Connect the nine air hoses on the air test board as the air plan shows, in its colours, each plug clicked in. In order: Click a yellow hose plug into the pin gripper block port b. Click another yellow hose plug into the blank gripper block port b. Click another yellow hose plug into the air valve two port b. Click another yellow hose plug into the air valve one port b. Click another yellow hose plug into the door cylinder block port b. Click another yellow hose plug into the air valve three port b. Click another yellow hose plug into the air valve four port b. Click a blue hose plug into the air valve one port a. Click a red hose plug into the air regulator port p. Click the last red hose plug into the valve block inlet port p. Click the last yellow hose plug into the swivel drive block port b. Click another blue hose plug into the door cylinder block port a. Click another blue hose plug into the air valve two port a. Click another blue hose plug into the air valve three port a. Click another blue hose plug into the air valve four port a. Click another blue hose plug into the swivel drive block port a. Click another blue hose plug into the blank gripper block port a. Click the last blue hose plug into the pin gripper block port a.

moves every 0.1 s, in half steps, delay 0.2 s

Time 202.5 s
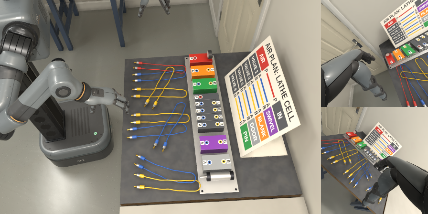C558 R446718388501600500598499521096t517487622i529606624m506607625r482607621e349721372 L485706496500600499402500480096t517513622i529394623m506393625r482393621e413672567

hold
R500494500 L500496500
R500482500e500484500 L500484500e500484500
R500468500e498466501 L500466500e500466500
R498456501e500456500 L498454501e500454500
R498446501e505454497 L498446501e499452498
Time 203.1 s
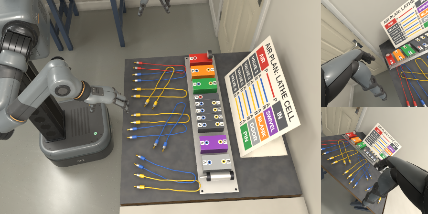C558 R447714388501600500598499521096t517487622i529606624m506607625r482607621e349717372 L486702496500600500402500480096t517513622i529394623m506393625r482393621e413668567

R500450500e504456498 L498452501e500456500
R500456500e502456499 L500456500e500458500
R500462500e498460501 L501460502e500460500
R500460500e500460500 L500460500e500460500
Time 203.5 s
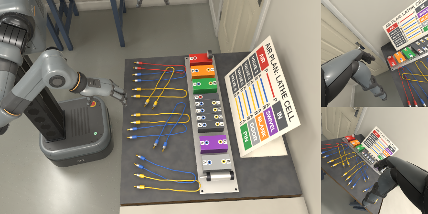C558 R446704388501600500598499521096t517487622i529606624m506607625r482607621e350707372 L485691496500600500402500480096t517513622i529394623m506393625r482393621e413659566

R498460501e500460500 L500460500e500460500
R498464501e498462501 L500464500e500462500
R500476500e493468504 L500476500e501470502
hold
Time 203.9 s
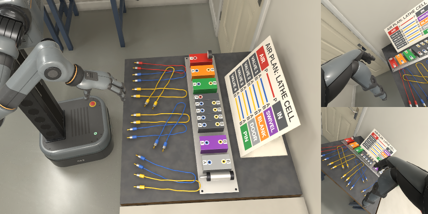C558 R446695388501600500598499521096t517487622i529606624m506607625r482607621e350699372 L485683496500600499402500480096t517513622i529394623m506393625r482393621e413650566

hold
hold
hold
L498498501
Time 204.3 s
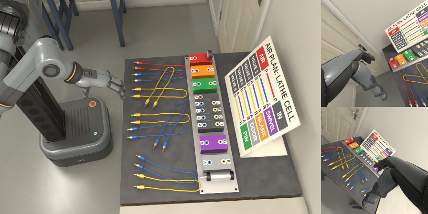C558 R446694388501600500598499521096t517487622i529606623m506607625r482607621e349697372 L485682496500600500402500480096t517513622i529394623m506393625r482393621e413648567

B500500499
B500500494
B500500486
R500500500 B500500475
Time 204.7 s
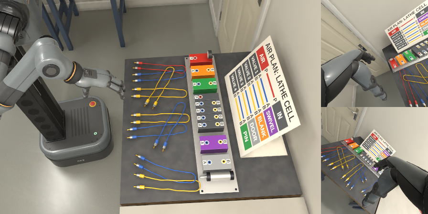C558 R446694388501600500598499520096t517487622i529606623m506607625r482607621e349696372 L485682496500600499402500480096t517513622i529394623m506393625r482393621e414648566

R498500496 L500498496 B500500466
B500500458
R496500498 B500500450
L499500498 B500500444
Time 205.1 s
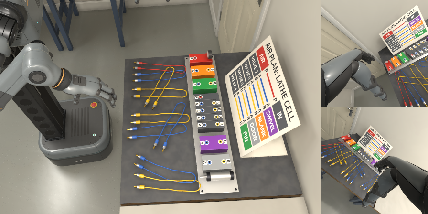C558 R436694378501600500599499511096t517487622i529606623m506607625r482607621e337696371 L485681481500600499401500490096t517513622i529394623m506393625r482393621e420648558

B500500438
B500500432
R499500498 B500500427
B500500423
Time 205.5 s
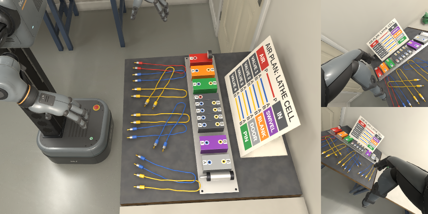C558 R413694361501600500600499493096t517487622i529606623m506607625r482607621e315697373 L481682454500600499400500508096t517513622i529394623m506393625r482393621e431648541

B500500420
L497498500 B500500418
B500500417
B500500417
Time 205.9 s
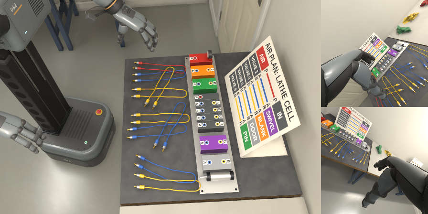C558 R381694346501600500595499469096t517487622i529606623m506607625r482607621e288697381 L468682420500600500405500531096t517513622i529394623m506393625r482393621e441648517

L500500500 B500500418
B500500421
B500500424
R499498502 B500500429
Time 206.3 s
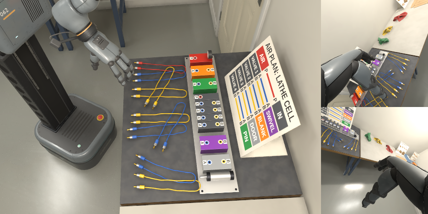C558 R344694339501600500585499447096t517487622i529606623m506607625r482607621e263697395 L447682389500600500416500554096t517513622i529394623m506393625r482393621e444648490

B500500434
B500500440
L502500502 B500500447
R502500500 B500500455
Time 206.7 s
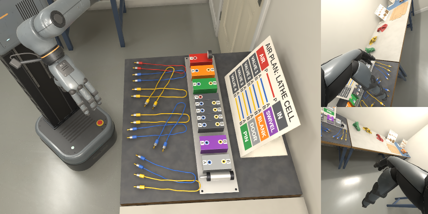C558 R313694340500600499572499431096t517487622i529606623m506607625r482607621e245697411 L424682368500600500428500569096t517513622i529394623m506393625r482393621e442648468

L502500502 B500500463
B500500471
R504498502 L504500502 B500500480
B500500489
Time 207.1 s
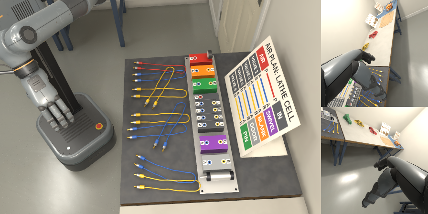C558 R295694343500600499564499423096t517487622i529606623m506607625r482607621e236697422 L409682359500600500437500578096t517513622i529394623m506393625r482393621e438648455

R504500500 L504500502 B502500497
B510500500
B521500501
B532500501
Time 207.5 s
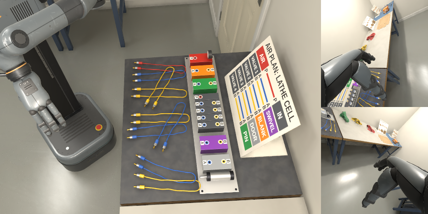C558 R294694344501600499562499422096t517487622i529606623m506607625r482607621e236697423 L407681357500600500438500579096t517513622i529394623m506393625r482393621e439648452

B542500501
B551500501
B558500501
L502500500 B563500501
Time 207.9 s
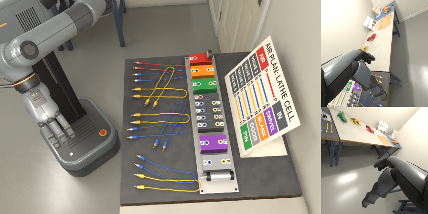C558 R305694329500600499562499422096t517487622i529606623m506607625r482607621e247697409 L419681343500600500438500579096t517513622i529394623m506393625r482393621e450648439

B566500500
B566500500
B564500500
B560500501
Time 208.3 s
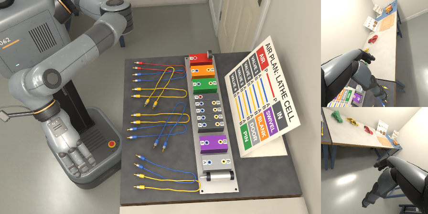C558 R323694307500600499562499422096t517487622i529606623m506607625r482607621e265697387 L437682321500600500438500579096t517513622i529394623m506393625r482393621e467648417

B554500500
B546500500
B537500500
B526500500
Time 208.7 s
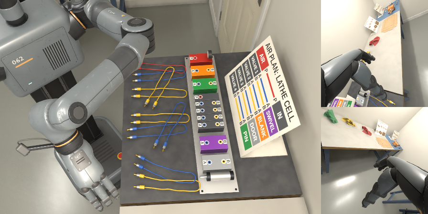C558 R338694288500600500563500422096t517487622i529606623m506607625r482607621e279697368 L452682302499600500438499579096t517513622i529394623m506393625r482393621e482648398

B514500500
B505500502
B500500508
B499500518
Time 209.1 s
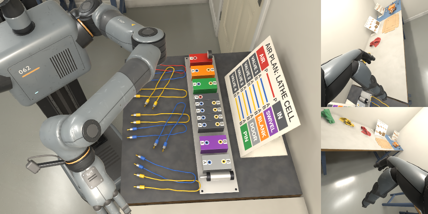C558 R343694282500600500563500422096t517487622i529606623m506607625r482607621e284696362 L457682296499600500438499578096t517513622i529394623m506393625r482393621e487648393

B499500530
R508500498 L508502498 B500500541
B500500549
R504498500 B500500556
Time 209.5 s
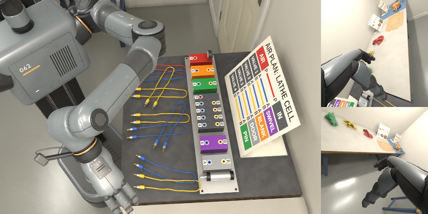C558 R354694280501600499569499427096t517487622i529606623m506607625r482607621e290697355 L466681303500600500432500573096t517513622i529394623m506393625r482393621e489648401

B500500563
R500498502 L499498504 B500500569
B500500574
B500500577
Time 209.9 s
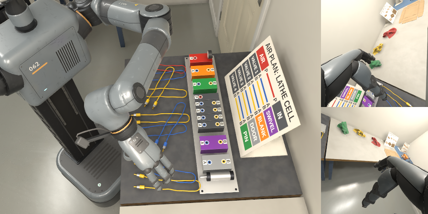C558 R382694277501600499581499441096t517487622i529606623m506607625r482607621e305696338 L489681321500600500420500559096t517513622i529394623m506393625r482393621e493648421

B500500580
B500500581
B500500581
B500500579
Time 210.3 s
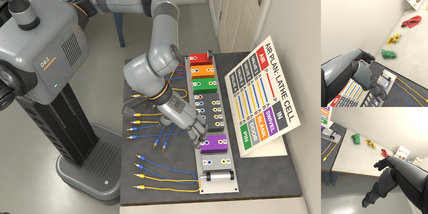C558 R419694281500600500592499462096t517487622i529606623m506607625r482607621e329696323 L511682349500600500408500539096t517513622i529394623m506393625r482393621e491648448

B500500575
B500500571
B500500565
B500500559
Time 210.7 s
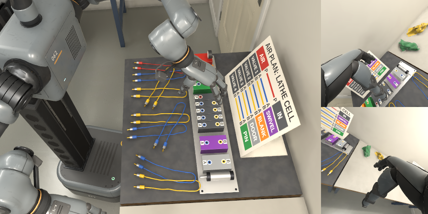C558 R451694293501600500599499484096t517487622i529606623m506607625r482607621e354696313 L526682380500600499401500517096t517513622i529394623m506393625r482393621e484648472

B500500550
B500500542
L497500497 B500500532
R497500497 B500500522
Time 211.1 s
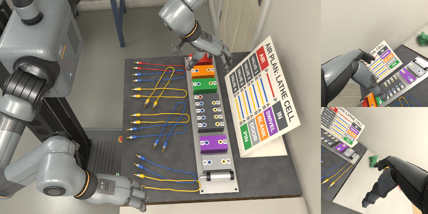C558 R472694306501600500600499500096t517487622i529606623m506607625r482607621e373696310 L532682404500600499400500501096t517513622i529394623m506393625r482393621e476648487

B500500512
R496500498 L499498496
hold
hold
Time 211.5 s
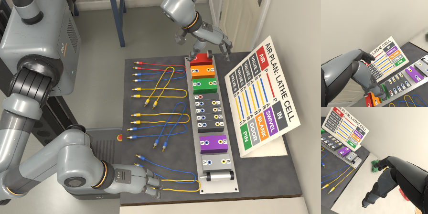C558 R477694310501600500600499504096t517487622i529606623m506607625r482607621e378696310 L533682410500600499400500497096t517513622i529394623m506393625r482393621e473648491

R500500500
hold
hold
E507500
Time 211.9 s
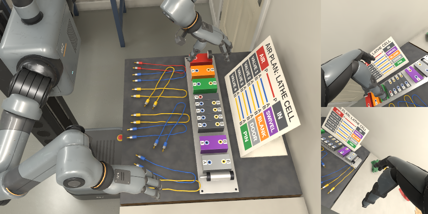C558 R476694310501600500600499504096t517487622i529606623m506607625r482607621e378697310 L533681409500600500400500497096t517513622i529394623m506393625r482393621e474648491

E530501
E562502
E592504
E608504
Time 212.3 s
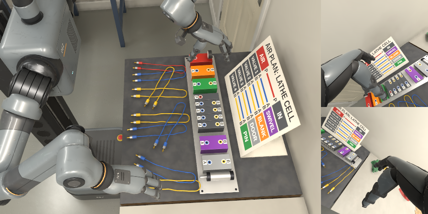C558 R476694310501600500600499504096t517487622i529606623m506607625r482607621e378697310 L533681409500600500400500497096t517513622i529394623m506393625r482393621e474648491

E605504
E581503
hold
hold
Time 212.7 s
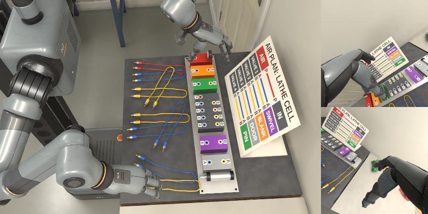C558 R476694310501600500600499504096t517487622i529606623m506607625r482607621e378697310 L533681409500600500400500497096t517513622i529394623m506393625r482393621e474648491

hold
hold
hold
hold
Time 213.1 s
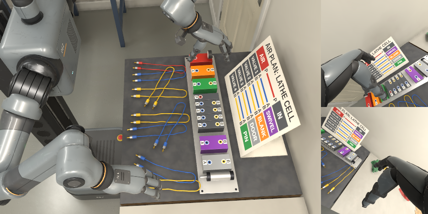C558 R476694310501600500600499504096t517487622i529606623m506607625r482607621e378697310 L533681409500600500400500497096t517513622i529394623m506393625r482393621e474648491

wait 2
Lm500513500r500505501
Lm500539491r502527499
Li500501500m500557469r505559479
Lm500547455r504559453
Lm500524460r502537449
hold
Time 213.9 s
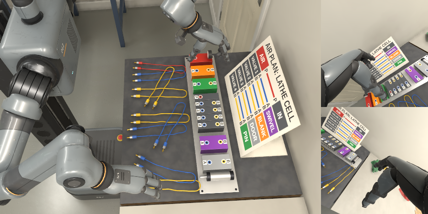C558 R476694310501600500600499504096t517487622i529606623m506607625r482607621e378697310 L533681409500600500400500497078t517513622i529395624m506443606r486438612e474648491

hold
Lr500500496
hold
L498504498498500502500
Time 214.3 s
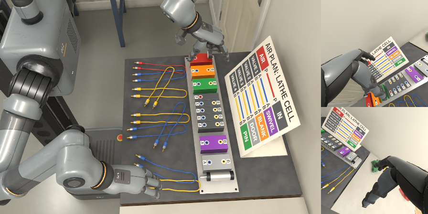C558 R476694310501600500600499504096t517487622i529606623m506607625r482607621e378697310 L533681409500600500400500497071t517513622i529395624m506456575r487460568e474648491

L494510492492502504500
L487516484484502509500
L481522479478502513500
L475528473473502517500e503526516
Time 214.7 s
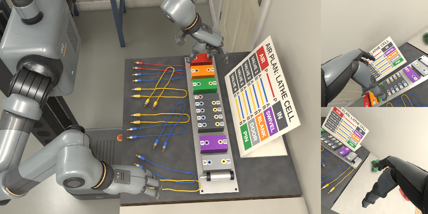C558 R476694310501600500600499504096t517487622i529606623m506607625r482607621e378697310 L531683407496600494400496498071t517513622i529395624m506456575r487460567e474650492

L469528467465502521500e503532520
L461526463459500525500e503544522
L455522460453498532500e501552526
L453514460445494536500e499560530
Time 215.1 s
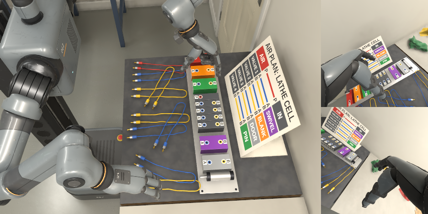C558 R476694310501600500600499504096t517487622i529606623m506607625r482607621e378697310 L524689399481593470402481502071t517513622i529395624m506456575r487460567e475658496

L453502462439490542500e493566534
L453490468436488548500e487574538
L457472475432484554500e483572539
L468458487428478560500e475578543
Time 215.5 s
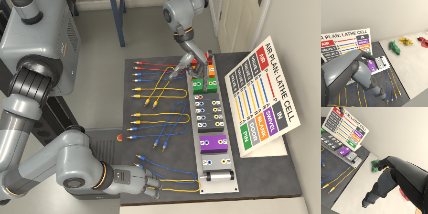C558 R476694310501600500600499504096t517487622i529606623m506607625r482607621e378696310 L513688390460562433412454510071t517513622i529395624m506456575r487460567e473671503

L482446505424472567500e468584545
L499438526422470573500e460586545
L520438549423466579500e450586546
L541442575423464585500e441584544
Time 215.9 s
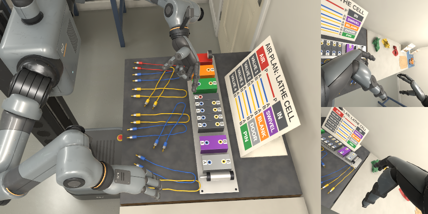C558 R476694310501600500600499504096t517487622i529606623m506607625r482607621e378697310 L509675389462496408438427529071t517513622i529395624m506456575r487460567e467688512

L559458600421462591500e431584542
L574480624421458595500e423582541
L583510645423456599500e413578539
L584542661423458601500e407570535
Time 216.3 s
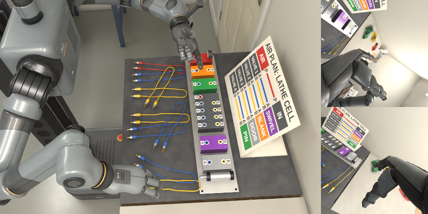C558 R476694310501600500600499504096t517487622i529606623m506607625r482607621e378697310 L523664410513436425478424561071t517513622i529395623m506456575r487460567e453705522

L576578672423456603500e399562533
L560612678425454603500e393554530
L538642681425454603500
L512666678428452605500
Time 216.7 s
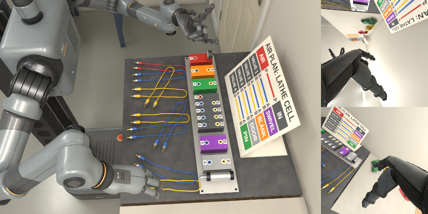C558 R476694310501600500600499504096t517487622i529606623m506607625r482607621e378696310 L541680449580445477499461592071t517513622i529395623m506456575r487460567e432717530

L486682673429448604500e391520524
L459680661435448598500e399512517
L439668640445452592500e412502515
L426646621455456584500e426492514
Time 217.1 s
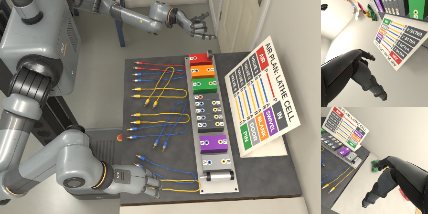C558 R476694310501600500600499504096t517487622i529606623m506607625r482607621e378697310 L540720487596518522477504597071t517513622i529395624m506456575r487460567e409721536

L415624599461462577500e438486514
L407604579464468571500e448484514
L404582561468472565500e456482515
L410560547474478559500e466480515
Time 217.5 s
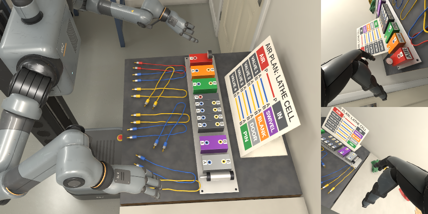C558 R476694310501600500600499504096t517487622i529606623m506607625r482607621e378696310 L521750510561574530446510584071t517513622i529395623m506456575r487460567e395718540

L419538537476486553500e478478513
L433518528480492545500e486480512
L447502522481496537500e492482512
L459490519485500529500e498482514
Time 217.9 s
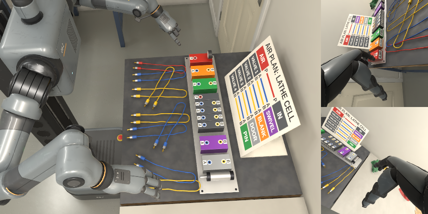C558 R476694310501600500600499504096t517487622i529606623m506607625r482607621e378696310 L501760517525595519435502576071t517513622i529395623m506456575r487460567e388714543

L468482515487502522500e502484512
L474476511487504518500e504486510
L478474509488506514500e504488508
L482478507490506512500
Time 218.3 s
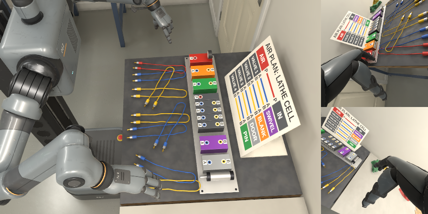C558 R476694310501600500600499504096t517487622i529606623m506607625r482607621e378696310 L493757520508599508436499577071t517513622i529395623m506456575r487460567e388710545

L486482504490506508500
L490482502492504506500
L492488500496502504500
L496492500498502502500
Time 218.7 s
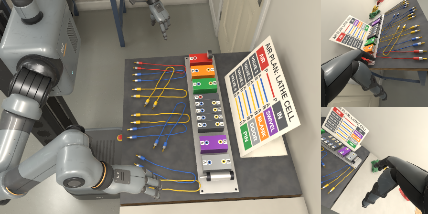C558 R476694310501600500600499504096t517487622i529606623m506607625r482607621e378696310 L489752521501600501439500579071t517513622i529395623m506456575r487460567e388709546

L498498500498502502500
hold
hold
Rm500499500
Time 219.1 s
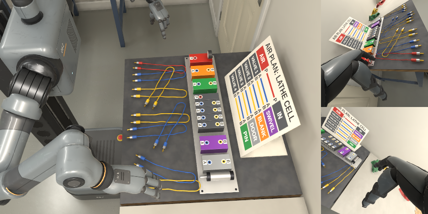C558 R476694310501600500600499504096t517487622i529606623m506607625r482607621e378696310 L489751521500600500440500580071t517513622i529395623m506456575r487460567e388708546

Rm500488501r501494501
Rm500457489r503467498
Ri500499500m500442465r505439475
Rm500455456r504444454
Rm500479465r502468451
